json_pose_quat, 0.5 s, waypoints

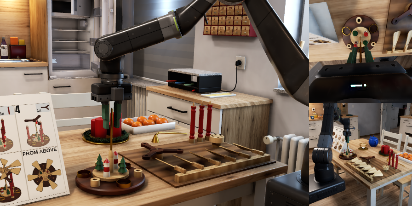R 506 419 182, 0 0 -100, 0 -100 0, 24. Base. Camera -440 918 449, 81 -56 -18, -56 -83 3
{"arm": {"position": [0.506, 0.419, 0.182], "rotation": [0.000, 1.000, -0.002, -0.002], "gripper": 0.024}, "base": [0.000, 0.000, 0.000]}

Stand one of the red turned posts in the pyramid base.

{"arm": {"position": [0.507, 0.418, 0.227], "rotation": [0.001, 1.000, 0.000, 0.000]}}
